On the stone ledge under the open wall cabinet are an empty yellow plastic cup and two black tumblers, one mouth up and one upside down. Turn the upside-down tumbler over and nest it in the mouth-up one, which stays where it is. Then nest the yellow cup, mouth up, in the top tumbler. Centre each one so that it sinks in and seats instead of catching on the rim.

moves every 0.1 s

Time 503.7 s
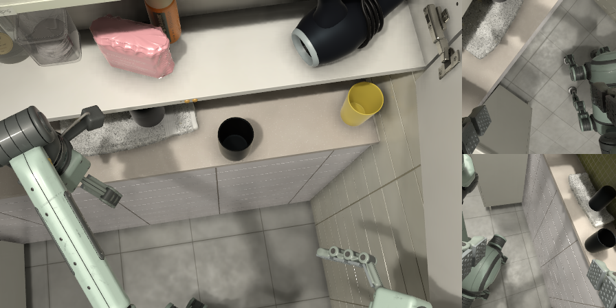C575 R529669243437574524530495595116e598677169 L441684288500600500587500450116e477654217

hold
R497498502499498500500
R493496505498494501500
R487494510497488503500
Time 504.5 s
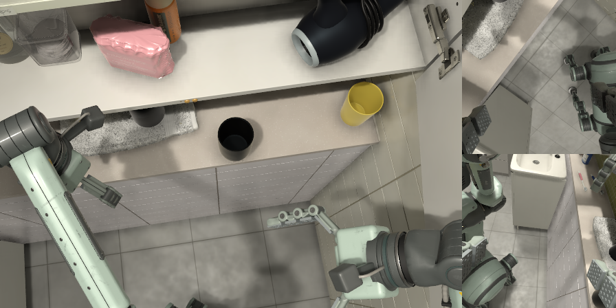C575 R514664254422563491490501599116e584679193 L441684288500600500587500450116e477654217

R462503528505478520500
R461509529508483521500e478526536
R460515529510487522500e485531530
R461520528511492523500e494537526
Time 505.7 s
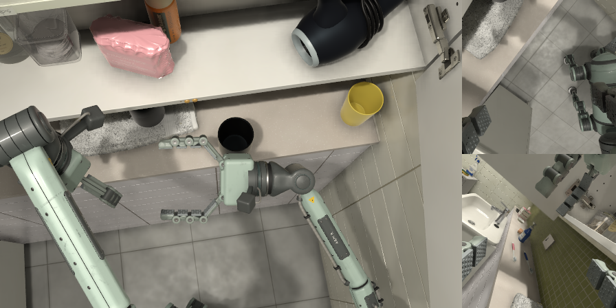C575 R470700292400492501505452588113e571731223 L441684288500600500587500450116e477654217

R481539529497518510500e501540497
R485538528494519509500
R487537528492521508500
R490536527490522506500
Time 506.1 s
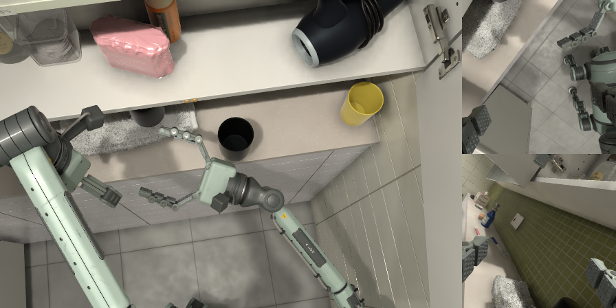C575 R463716305407480531537463585113e571748221 L441684288500600500587500450116e477654217

R493534526489522505500
R496531524488522505500
R498528522487522505500
R500526521486522504500
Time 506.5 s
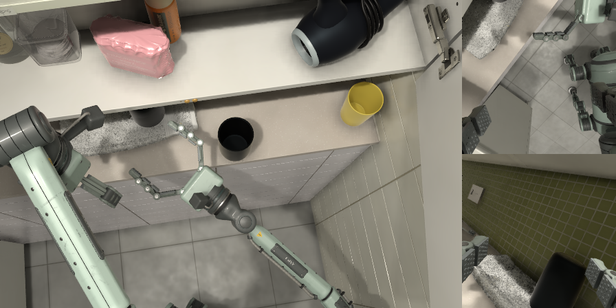C575 R461729316425482563566482573113e569754220 L441684288500600500587500450116e477654217

R502523519486522503500
R504520517486521502500e493475509
R505518516487520501500
R505514512489517500500
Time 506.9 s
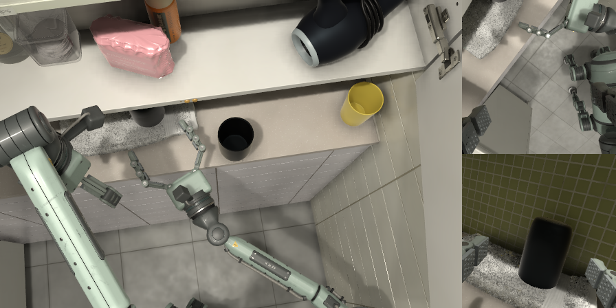C575 R462738323449495586586497551113e566746224 L441684288500600500587500450116e477654217

R504509508492512500500
R503505504496507500500
hold
R500500500499500500500
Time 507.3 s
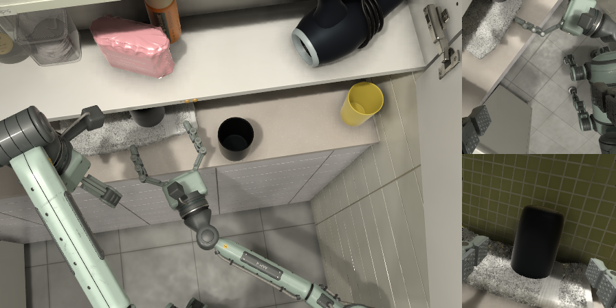C575 R464740325457500590590500543113e563742226 L441684288500600500587500450116e477654217

hold
hold
R501500501
R503500505500497500500
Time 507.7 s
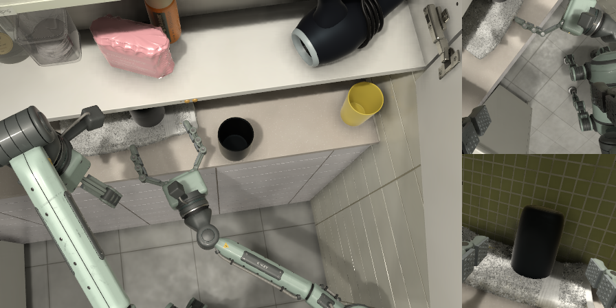C575 R464740325456500590590500544113e563742226 L441684288500600500587500450116e477654217

R503500510501493500500
R495500520501492500500
R486500530500493500500
R480500532
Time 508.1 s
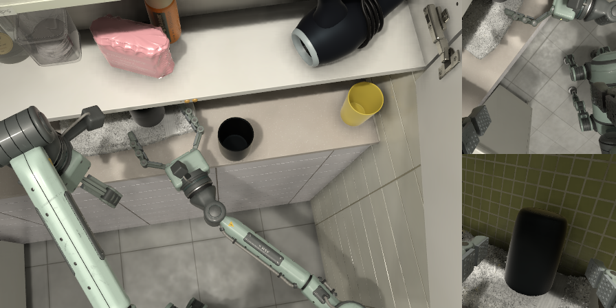C575 R460740336446500584584500554113e559741227 L441684288500600500587500450116e477654217

R480500530500499500500
R484500523
R489500516500500500477
R493500510
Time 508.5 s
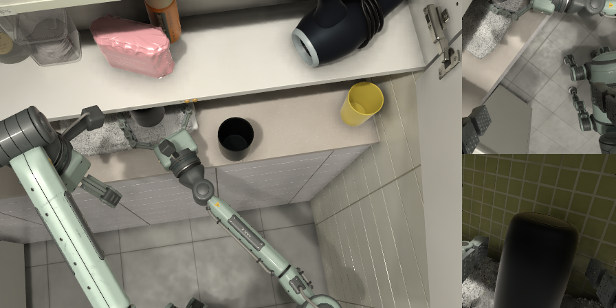C575 R454740345446500584584500554113e545740230 L441684288500600500587500450116e477654217

R495499506
hold
hold
hold
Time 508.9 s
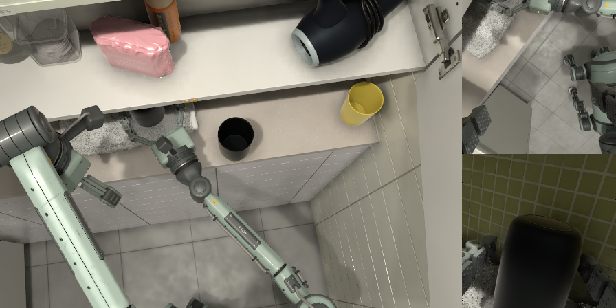C575 R453740346446500584584500554093e543740230 L441684288500600500587500450116e477654217

R501500500500500500460
R500500500500500500460
R500500500500500500460
R500500500500500500460
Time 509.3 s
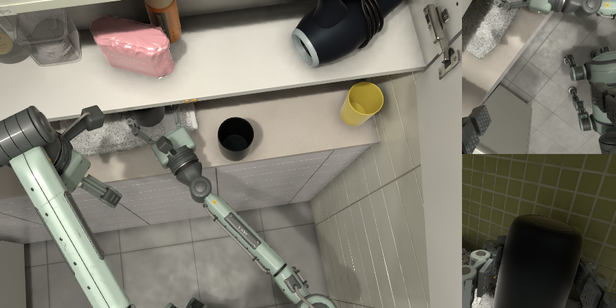C575 R453740346446500584584500554074e543740230 L441684288500600500587500450116e477654217

R500500500500500500490
R500500500500500500490
R500500500500500500490
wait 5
R501495499
R501489498
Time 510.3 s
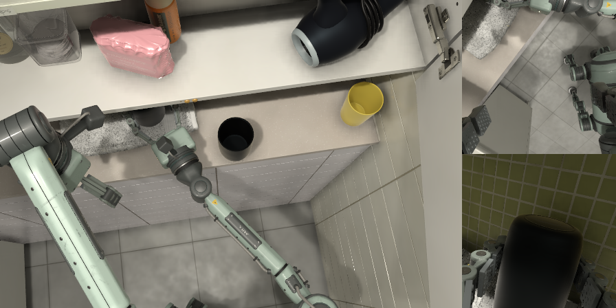C575 R454738346446500584584500554074e543739230 L441684288500600500587500450116e477654217

R502481496
R503476495
R503480495
R503486497
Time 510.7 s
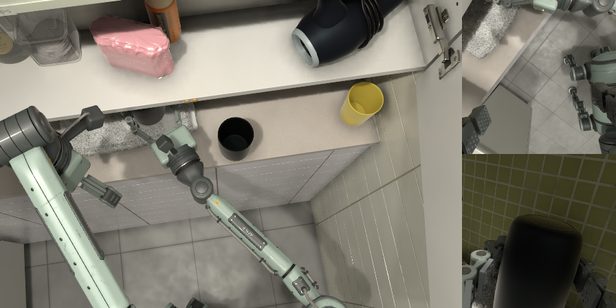C575 R455730343446500584584500554074e546731230 L441684288500600500587500450116e477654217

R501493499
hold
hold
R503495498497500504500
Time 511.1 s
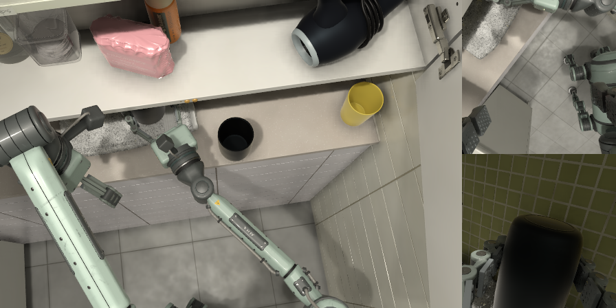C575 R455729343446500584584501554074e547729230 L441684288500600500587500450116e477654217

R507490496493500510500
R513485493488501519500
R518481492484502527500
R522481491480502533500
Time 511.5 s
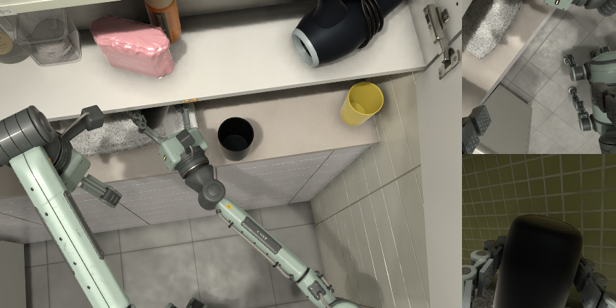C575 R462721340448500585578539548074e553728229 L441684288500600500587500450116e477654217

R524483490477503537500
R524485490477503539500e516529495
R524488491478504540500e510538495
R526491492479505541500
